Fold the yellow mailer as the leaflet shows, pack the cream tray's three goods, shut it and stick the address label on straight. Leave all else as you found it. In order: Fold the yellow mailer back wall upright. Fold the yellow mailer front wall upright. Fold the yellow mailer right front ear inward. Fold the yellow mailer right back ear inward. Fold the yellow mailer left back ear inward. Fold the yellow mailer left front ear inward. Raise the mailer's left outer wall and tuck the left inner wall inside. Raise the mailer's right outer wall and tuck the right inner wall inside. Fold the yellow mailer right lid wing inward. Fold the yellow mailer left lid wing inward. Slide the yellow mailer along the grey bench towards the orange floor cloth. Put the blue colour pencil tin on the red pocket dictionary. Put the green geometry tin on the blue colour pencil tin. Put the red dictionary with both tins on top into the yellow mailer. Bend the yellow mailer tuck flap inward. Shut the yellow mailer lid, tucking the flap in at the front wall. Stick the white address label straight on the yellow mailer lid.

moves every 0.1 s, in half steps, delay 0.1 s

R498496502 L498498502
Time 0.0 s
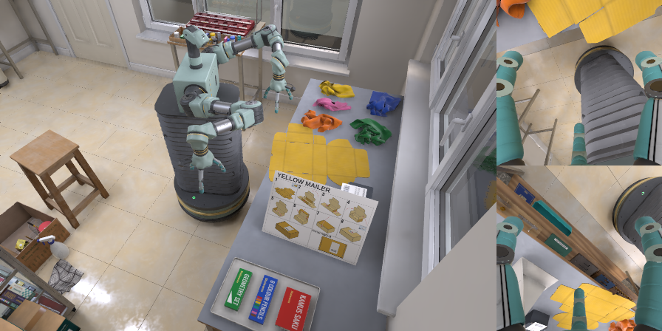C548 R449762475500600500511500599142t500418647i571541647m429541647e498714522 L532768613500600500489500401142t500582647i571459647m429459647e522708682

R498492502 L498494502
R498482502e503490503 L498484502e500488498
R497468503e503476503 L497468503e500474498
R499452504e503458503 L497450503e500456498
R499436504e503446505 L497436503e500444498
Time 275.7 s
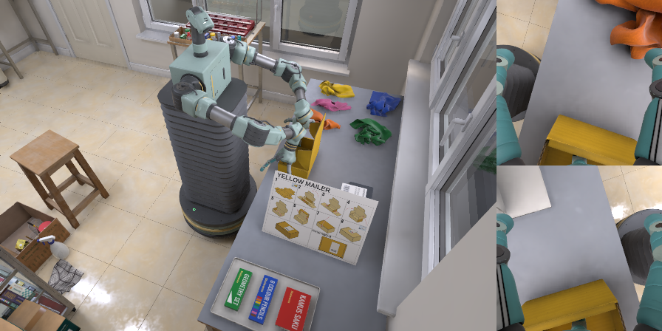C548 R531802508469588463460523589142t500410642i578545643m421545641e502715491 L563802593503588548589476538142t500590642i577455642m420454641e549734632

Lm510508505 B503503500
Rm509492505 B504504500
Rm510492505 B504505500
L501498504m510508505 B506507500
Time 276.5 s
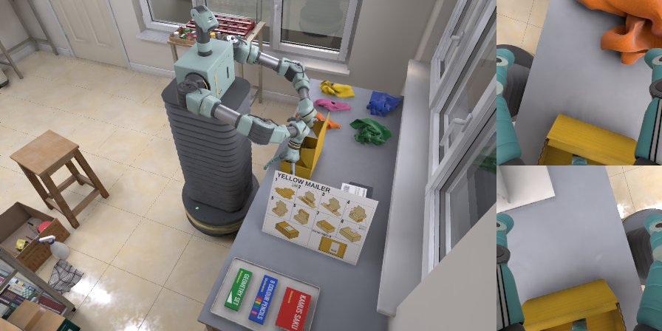C548 R536802511469588463460523589142t500410642i578545643m422545642e507714493 L569802595503588548589476539142t500590642i577455642m421455642e554735634

B507508500
Lm511509506 B507507500
B506507500
B506507500
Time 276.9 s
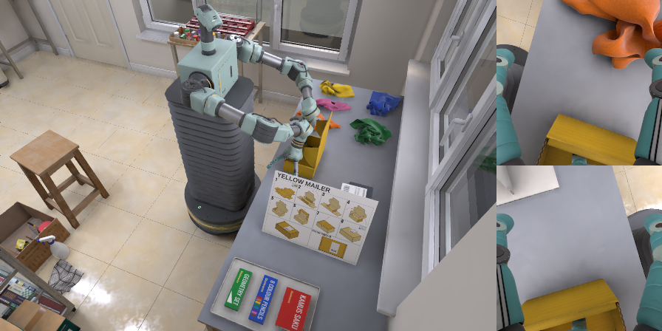C548 R540802513469588463460523589142t500410642i578545643m422545642e511714495 L573802597503588548589476539142t500590642i577455642m422454642e558734636

B505506500
Lm511509505 B505505500
B504504500
hold
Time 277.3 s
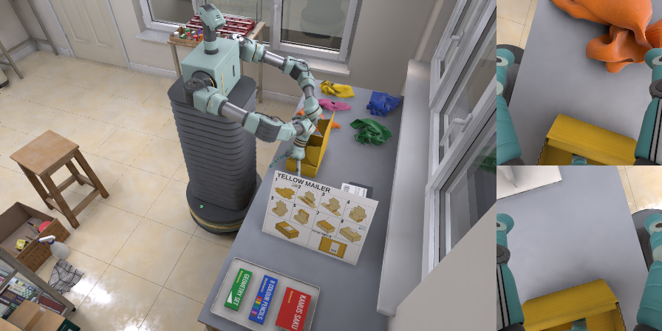C548 R543802514469588463460523589142t500410642i578545643m422545642e514714497 L575802598503588548589476539142t500590642i577455642m422455642e561734638

Lm511509505
L499496506 B501500500
B501501500
Rm510491506 B502503500
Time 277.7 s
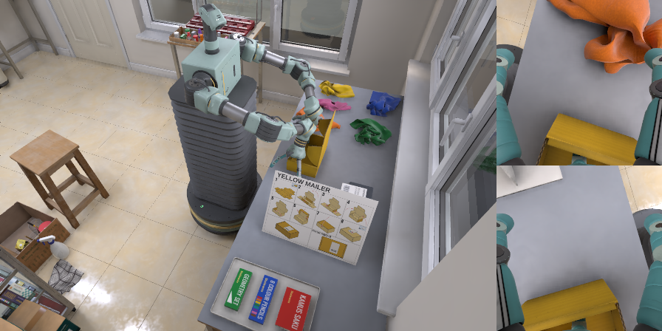C548 R543802515469588463460523589142t500410642i578545643m422545642e515714497 L576802598503588548589476539142t500590642i577455642m423455642e562734638

B503504500
Lm510509506 B505505500
B506506500
Rm511491506 B506507500
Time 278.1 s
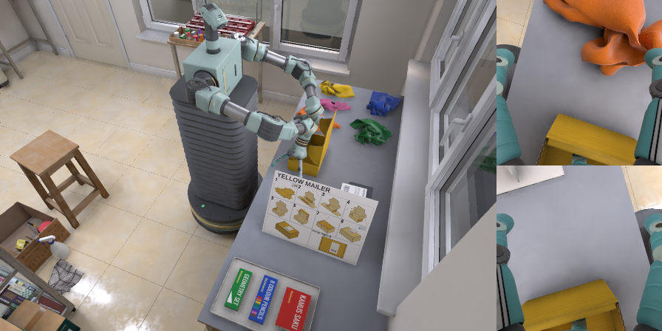C548 R546802516469588463460523589142t500410642i578545643m421545642e516714498 L578802600503588548589476539142t500590642i577455642m422455642e563734639

B507507500
B507508501
Rm510491505 Lm511510506 B507508501
B507508500
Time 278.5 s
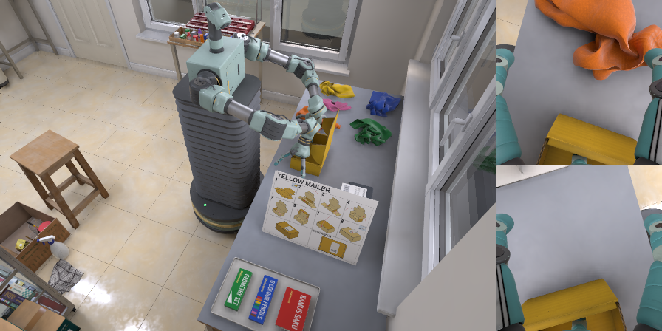C548 R549802518469588463460523589142t500410642i578545643m422545642e520714500 L582802602503588548589476539142t500590642i577455642m422455642e567734641

B507508500
B507507500
B506506500
B506506500
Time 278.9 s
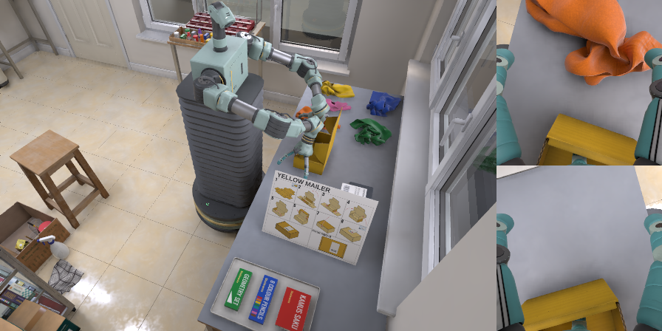C548 R553802520469588463460523589142t500410642i578545643m422545642e524714502 L585802604503588548589476539142t500590642i577455642m422455642e571734643

Lm511510506 B505505500
B503504500
B502503500
Lm512510506
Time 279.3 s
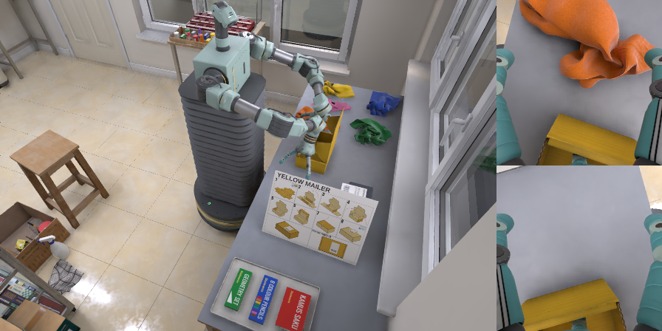C548 R556802521469588463460523589142t500410642i578545643m423545642e526714503 L588802605503588548589476539142t500590642i577455642m422455642e573734644

hold
B502502500
B504504500
Rm510491505 B506506500
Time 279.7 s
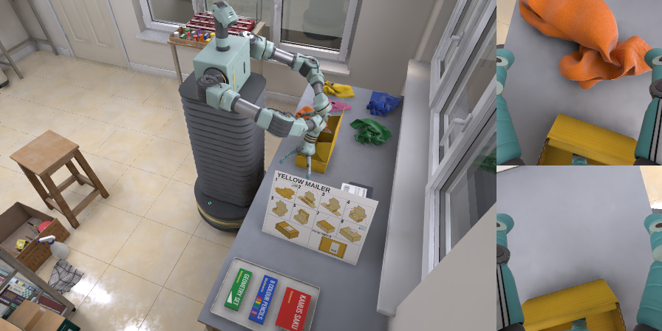C548 R556802521469588463460523589142t500410642i578545643m422545642e527714504 L588802605503588548589476539142t500590642i577455642m422455642e574734645

B506507500
B506507500
B505506500
B504504500
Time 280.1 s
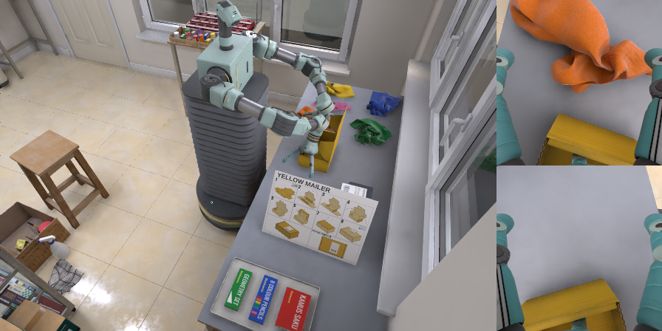C548 R560802523469588463460523589142t500410642i578545643m423545642e530715505 L592802607503588548589476539142t500590642i577455642m422455642e577735646

hold
Rm509490505
hold
Lm512510505
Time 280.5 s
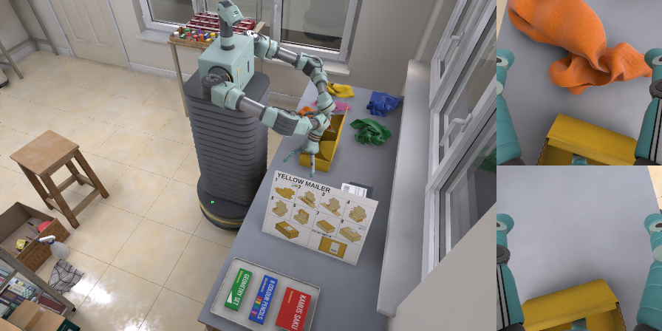C548 R561802523469588463460523589142t500410642i578545643m422545642e532714506 L593802607503588548589476539142t500590642i577455642m422455642e578734647

Rm510491505
hold
hold
hold
R496488520500500500500t500508504i493496504m504497502 L487490493500500500500t500508495i507496495m503505501
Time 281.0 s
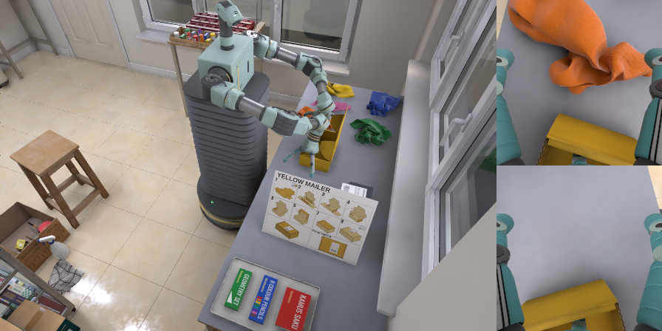C548 R561802523469588463460523589142t500410642i578545643m421545642e532714506 L593802607503588548589476539142t500590642i577455642m423456642e578734647

R495478534t500513504i488493504m501500500 L479480485t500512491i511494492m497501498
R490458535505502495500m500501500 L475468482496500499500i510494492m494499496
R485442523511502488500t500507501i491495501 L478458487492500500500m491495494
R478422505520502482500t500502500i489494500 L484450499485500501500m491493493
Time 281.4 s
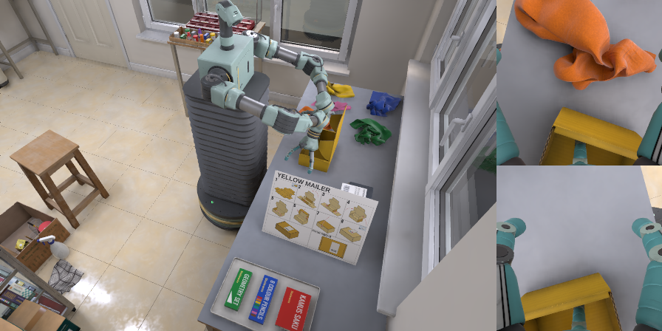C548 R560798527470589464461522589142t500422646i567538646m422545642e532713507 L590800605503588547589476539142t500601634i587450635m420457640e579733646

R473410494526500477500i489494500 L488444508481502502500m493494495
R470416477529488480500t500502500i489494500 L491434512477502501500m496495497
R469434463528472484500t500509500i491495500 L492430519473502502500
R471454453523460491500t500510500i495497500 L485436531471494500500
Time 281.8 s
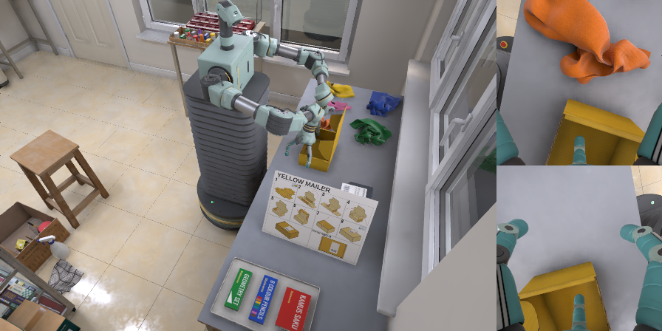C548 R557786526481595476461515591136t500425646i554531646m421546641e525704495 L589791606503593538590481540142t500602633i588449634m412449634e581728652

R476468450520454494500t500508500i496498500 L478452546469486499500e496492602
R482468451518452494500t500506500 L471464557472478498500e489502608
R489458455518452494500t500505500 L470470561472476498500
R502428462516454493500t500504500 L472468561472474496500
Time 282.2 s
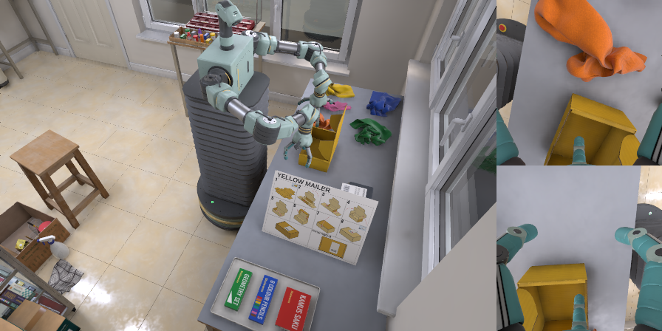C548 R554781518489598484440507580126t500436647i550529646m421546641e513703483 L586784612502597523586487549142t500602633i588449634m412449634e581725666

R517398469515458495500t500504500 L477462558474474496500
R531372478513462495500t500504500 L484452556474472496500
R540360486511468496500t500504500 L493440552474472498500
R543356491509472496500t500496500i496497500m505497502 L507428544476474499500
